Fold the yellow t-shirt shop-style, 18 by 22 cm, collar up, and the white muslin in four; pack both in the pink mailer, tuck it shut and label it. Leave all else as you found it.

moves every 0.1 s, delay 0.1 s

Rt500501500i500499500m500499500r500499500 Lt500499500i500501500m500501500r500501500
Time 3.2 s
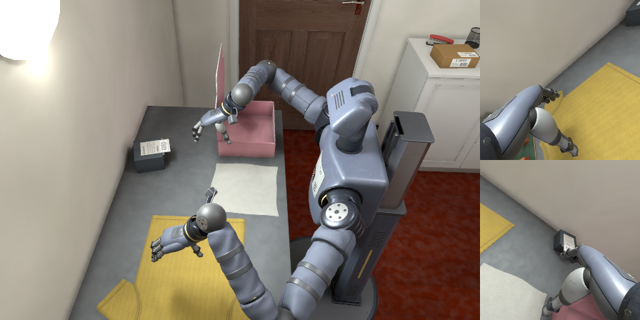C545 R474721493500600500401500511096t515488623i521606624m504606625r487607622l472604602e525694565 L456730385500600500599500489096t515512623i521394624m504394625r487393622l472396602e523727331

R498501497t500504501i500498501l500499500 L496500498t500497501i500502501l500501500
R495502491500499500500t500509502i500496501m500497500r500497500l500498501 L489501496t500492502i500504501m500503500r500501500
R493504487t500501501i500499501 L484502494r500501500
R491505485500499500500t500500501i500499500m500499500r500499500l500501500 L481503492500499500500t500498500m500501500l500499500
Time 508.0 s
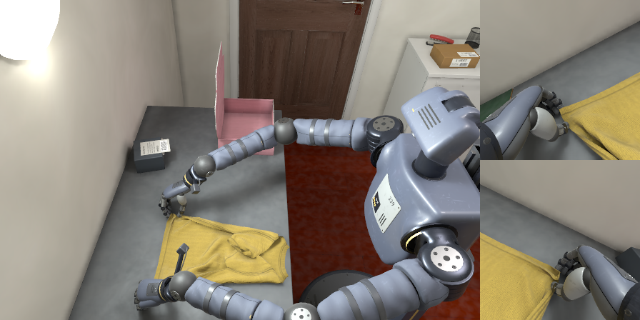C545 R441764443494596473400495504025t515527624i521567626m504567625r488567622l472570609e539710494 L437764370497597524600504496025t515473624i521433625m504433625r487432621l472430609e533701322

hold
R501497502501500500500t500497500i500502500m500503500r500503500l500503500 L500498499499500500500t500503500i500498500m500498500r500498500l501498500
R501494503502498500500t500499500i500501500m501500500r500501500l500501500 L501494497498502500500t500501500i501500500m499500500r501500500l501500500
R501488505504494500500t500496500i500504500m500503500r500504500l500504500 L501487494496506501500t501504500i500496500m500496500r500496500l500496500
R501481508508490500500i500503500 L501481491493510501500t501501500i500499500m500499500r500499500l500499500
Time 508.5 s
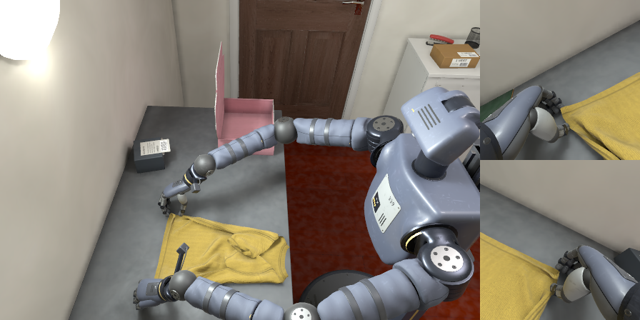C545 R441763444494596474400495503031t515524624i521569626m504570625r488570622l472572609e539709494 L437763370497597523600504494030t514475624i521431626m504431625r487430621l473428609e533701322

R501482507509487501500m500503500r500502500l500502500 L501483493491512501500t500503500i500497500m500497500r500497500l500497500
R500490503509487501500t501500500i500500499m500501500 L501490497491513502500t500502500
R500497500508488501500t500499500i500501500m500501500 L501496501492513502500
R500499498507487501500i500501500 L501499502493513502500
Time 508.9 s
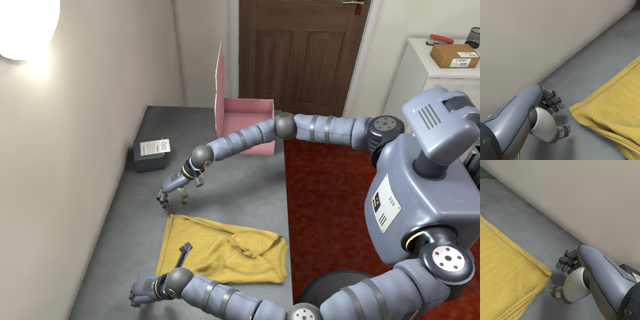C545 R441757447497599486401494485036t515521624i521572625m504572625r488573622l472575609e538705495 L437756366498599511597505477035t515478624i521428626m504428625r488427621l473426609e533697320

R500499498507487501500 L502499501494513502500t500501500e500497501
R501498499507487502500r500501500l500501500 L502499500494513502500
R501498499507486503500 L502498500493513503500
R501498499507486503500 L502499501493514503500l500499500
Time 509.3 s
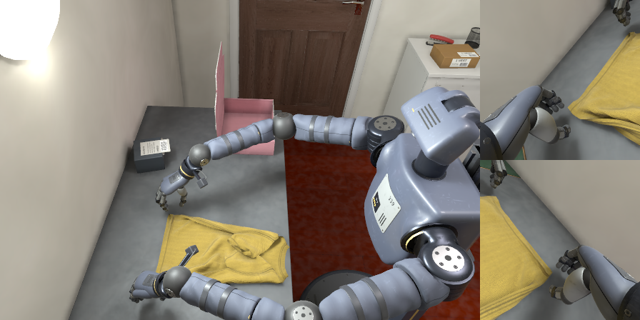C545 R442756447496600496406495465037t515521624i521573625m504573625r488573622l472575609e537704494 L438756366496600502590504458037t515479624i521428626m504427625r488427621l473425609e533697321

R501499499507486503500 L502499501494514503500
R501499499507486503500 L502499501495514503500
R501499499506486503500 L502499501495514504500
R502499499506486503500 L502500501495515504500
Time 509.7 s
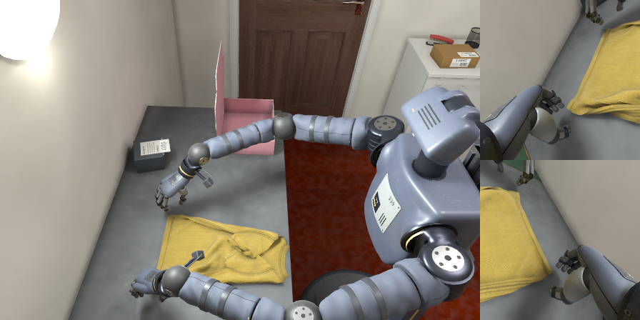C545 R442756447491599505416496445037t515521624i521573625m504573625r487574622l472576609e537704493 L438756367491599493579503439037t515479624i521428626m504427625r488427621l473424609e533697322

R502500499505486503500e500496501 L502500501495515504500
R502500499505485504500 L502499501496515504500
R502499500505485504500 L501499500496515504500
R502500499504485504500 L501500500496514504500
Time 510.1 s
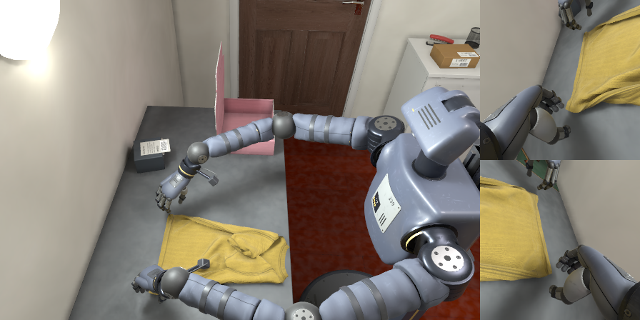C545 R442756447484598511431497428037t515521624i521573625m504573625r487574622l472576609e537703493 L439755367482598489563503422037t515479624i521428626m504427625r488427621l473424609e533699321

R502500499504486504500 L502500501497514504500
R502500499504486504500 L502500501497515504500
R502499500503485504500 L502500500497515504500
R502500500503485503500 L502500501498514503500
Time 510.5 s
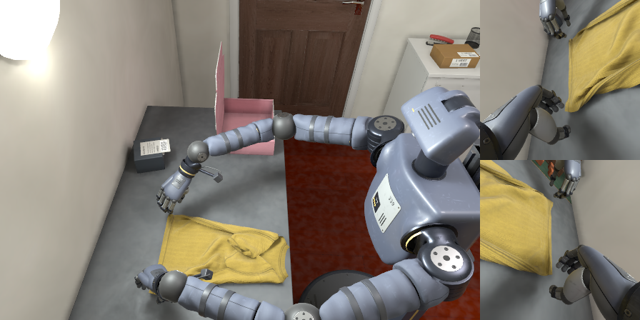C545 R443756446475596513448498414037t515521624i521573625m504573625r487574622l472576609e537704493 L439755367474596489544502410037t515479624i521428626m504427625r488427621l473424609e533701322

R502500500503486503500 L501500501498514503500
R502500499502487504500 L501500501498514503500
R502500499502487504500 L501500501499514503500
R502500500502487503500 L501500501499513503500
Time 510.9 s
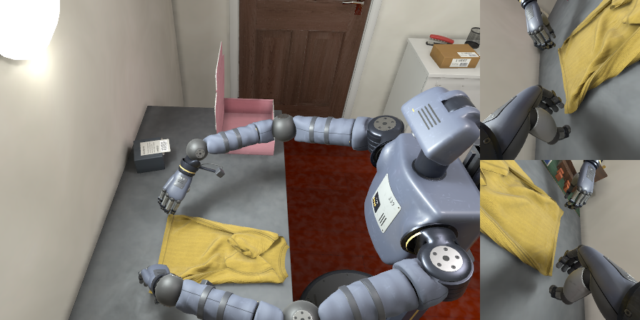C545 R443755446467594510468499405037t515521624i521573625m504573625r487574622l472576609e537706493 L439755368467594492524500403037t515479624i521428626m504427625r488427621l473424609e533702324

R501500499501490502500 L501500501499510502500
hold
R500500500
hold
